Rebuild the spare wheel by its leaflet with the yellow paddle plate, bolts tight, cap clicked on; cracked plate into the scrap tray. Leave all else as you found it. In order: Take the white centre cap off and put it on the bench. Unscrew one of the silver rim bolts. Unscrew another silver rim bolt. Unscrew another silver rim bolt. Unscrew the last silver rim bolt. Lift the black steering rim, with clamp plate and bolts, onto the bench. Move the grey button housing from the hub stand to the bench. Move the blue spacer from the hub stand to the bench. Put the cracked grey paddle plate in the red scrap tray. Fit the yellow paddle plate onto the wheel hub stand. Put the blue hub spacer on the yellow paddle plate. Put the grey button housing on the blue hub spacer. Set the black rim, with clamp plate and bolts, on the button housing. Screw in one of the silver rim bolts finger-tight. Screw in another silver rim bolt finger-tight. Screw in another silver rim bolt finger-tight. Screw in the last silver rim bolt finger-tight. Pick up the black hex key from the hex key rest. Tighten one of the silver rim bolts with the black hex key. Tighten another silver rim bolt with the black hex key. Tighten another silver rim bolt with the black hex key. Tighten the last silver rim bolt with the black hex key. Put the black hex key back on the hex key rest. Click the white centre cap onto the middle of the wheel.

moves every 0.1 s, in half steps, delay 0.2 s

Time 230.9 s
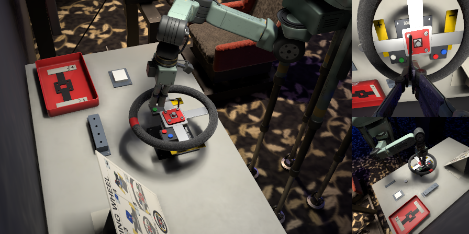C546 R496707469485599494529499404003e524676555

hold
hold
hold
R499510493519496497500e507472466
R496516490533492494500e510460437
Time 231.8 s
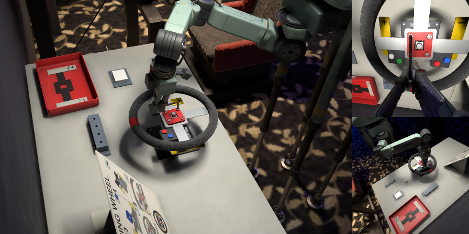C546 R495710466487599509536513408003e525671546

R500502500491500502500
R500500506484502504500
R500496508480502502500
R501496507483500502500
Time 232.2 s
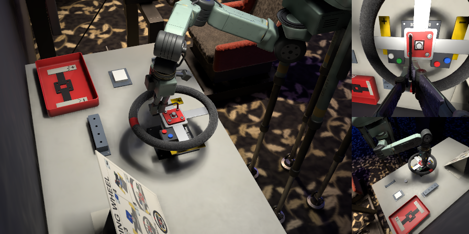C546 R495710466486599505536510407003e525672550

R501498504490500501500
hold
hold
hold
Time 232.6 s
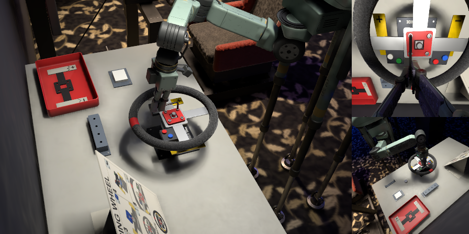C546 R495709468485599495535501406003e525673555

hold
R497500511500518500500
R495500524500538500500
R496500537500560500500
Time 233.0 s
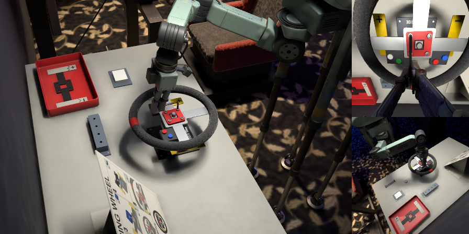C546 R495709468485599496530501405003e525673556

R500500544503576500500
R506500548503582500500
R515500549500584500500
R523500546501586499500
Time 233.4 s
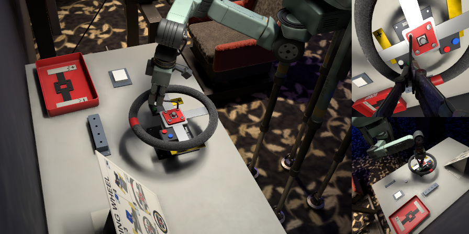C546 R495709478485599504477501403003e527669560

R529500541503586497500
R535500536501584499500
R541500530501586499500
R549500523501588499500
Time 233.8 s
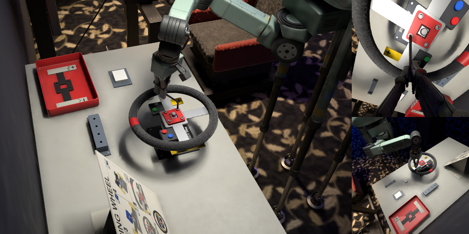C546 R500709487490599512423500436004e530665565

R553500516500590497500
R552500507502586496500e508486506
R552500498502588496500e499502501
R553500490500588497500
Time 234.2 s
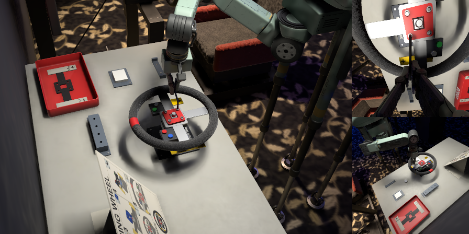C546 R511709491499599516400500496004e533660568

R553500481500590497500e496508498
R549500474500588497500e489518494
R545500467497590497500e488518492
R536500465497578497500e495504491
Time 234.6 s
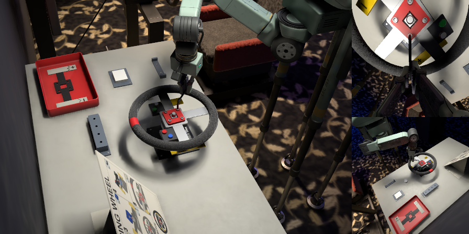C546 R521709488509599513417500556004e533661568

R524500470497560497500e496504493
R514500479497536497500e495508494
R508500488497516497500
hold
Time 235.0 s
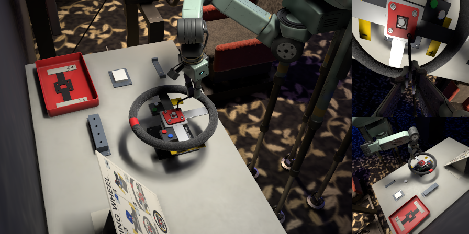C546 R525709483513599508446500584004e532662566

hold
hold
R506500489499512499500
R508500485499520499500
R509500483499522499500e497502494
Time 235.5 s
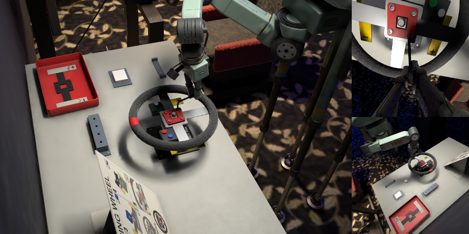C546 R526709483514599508448501585004e532662566

R509500483499522499500e493512495
R508500482499522499500e492514494
R508500482497522497500e493512495
R507498480497524497500e496506496
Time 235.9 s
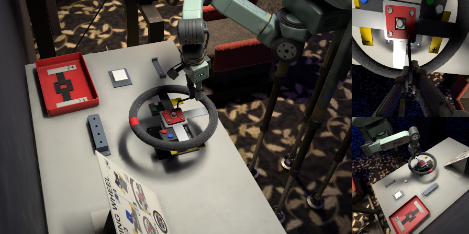C546 R527709481514599507458500591004e531664565

R507500480499522499500
R507500480497522500500
R507500480496524498500
R505500482496524498500e497504497
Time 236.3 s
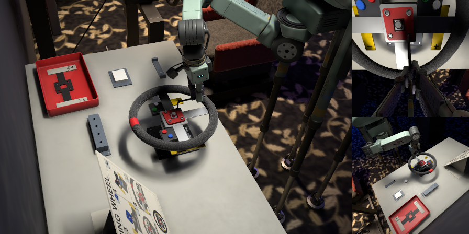C546 R527709479515599505470500595004e530664564

R505500482497522500500e495510494
R505500479497522500500e493512493
R505500479497522500500e493512493
R504500483496516498500
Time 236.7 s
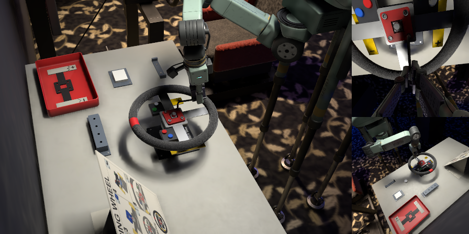C546 R528709478515599503482500598005e530665564

hold
hold
R502500485497512500500
R502500482497518500500
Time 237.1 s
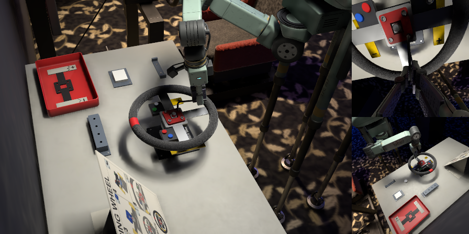C546 R528709477516599502487500599005e529666564

R502500479497522500500
R502500476497524500500
R501500477497524500500
R500498479496522498500
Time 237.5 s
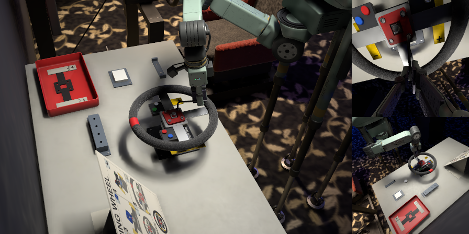C546 R528709475516599501496500600005e530665563

R500498476496524498500
R500500476497524500500e495508494
R498500477496524501500e492516494
R498498477494524500500e493514495
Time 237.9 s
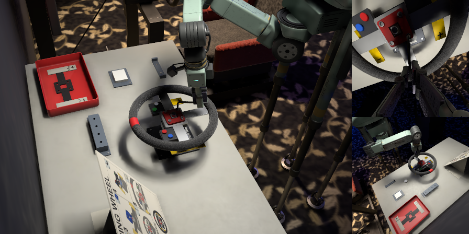C546 R528709473516599499509499600005e529665562

R497500476496524501500e495508494
R497500476496524501500
R497500476496524501500
R494500473496524501500
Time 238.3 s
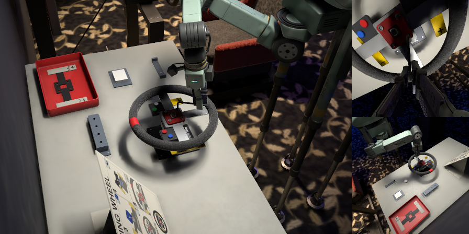C546 R528709471516599497521499598005e528667561

R500502497500498500500
hold
hold
hold
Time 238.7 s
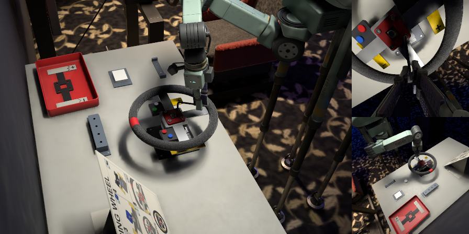C546 R528709471516599498522498598006e528666561

hold
hold
R500502506496480501500
R501502513493458501500
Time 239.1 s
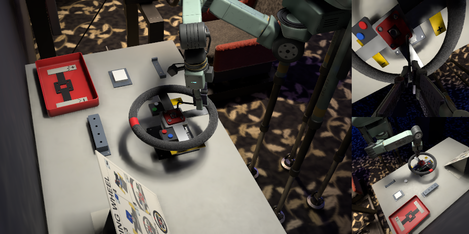C546 R528709471516599498521498598005e528666561

R501502513496468501500
hold
hold
R499500499
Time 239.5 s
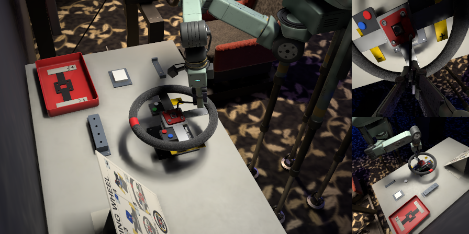C546 R529710474515599498501502600003e528669562

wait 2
R500500500
R500494500
R500476500
R497456503
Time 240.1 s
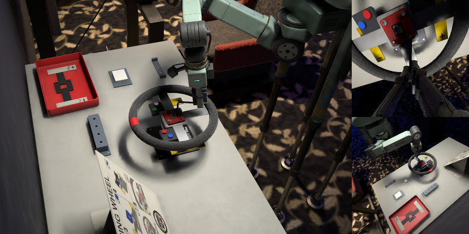C546 R529710474515599498501502600003e528669562

R485452514500506503500
R471462527498514507500
R449482544494524511500
R431500558491534517500
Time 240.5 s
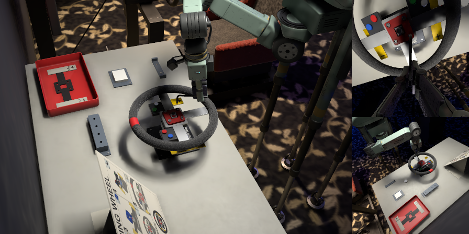C546 R526701475514599497504502600003e530664564

R422510566489536518500e522510577
R422510569489536518500e524516576
R421508567488538516500
R421508567487538515500
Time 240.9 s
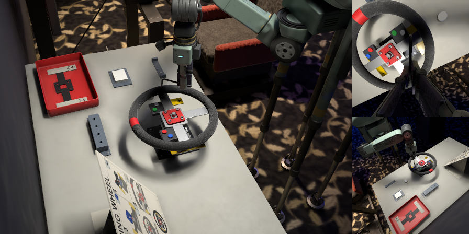C546 R511701488501599489527511596003e535666581

R421508567485536514500
R422508566482536513500
R422514569479536516500
R425520569477536519500
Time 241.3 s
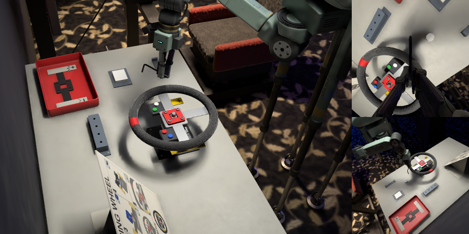C546 R494703502486597480550524583003e541670595

R433530566472532523500
R443542565469528528500
R456550559466524531500e560592580
R467556552467518533500e565608574
